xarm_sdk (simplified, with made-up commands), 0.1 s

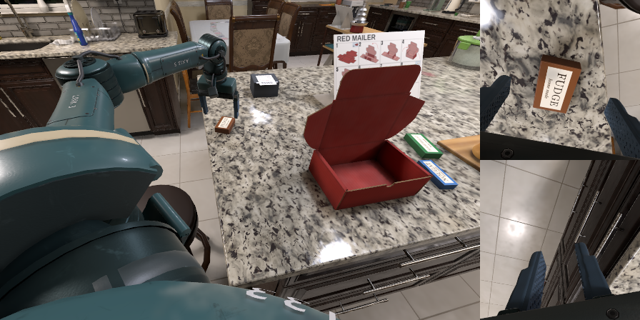R 422 -233 1060, 17 0 -98, 1 100 0, 32. L 480 563 1001, 15 10 -98, -52 85 1, 100. Base. Head 46 42. Camera 87 60 1349, 52 54 -67, 72 -69 0
right.set_servo_cartesian([422.2, -232.9, 1059.9, 179.9, 10.1, 179.2])
right.set_gripper_position(251)
left.set_servo_cartesian([480.2, 563.5, 1000.6, 179.4, 10.3, -148.6])
left.set_gripper_position(776)
base.move(0.0, 0.0, 0.0)
head.move(46.1, 42.0)

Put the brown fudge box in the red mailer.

right.set_servo_cartesian([422.2, -232.8, 1059.8, 179.9, 10.0, 179.2])
left.set_servo_cartesian([489.9, 569.3, 988.6, 179.4, 10.4, -148.5])
left.set_gripper_position(691)
base.move(0.1, 0.0, 0.0)
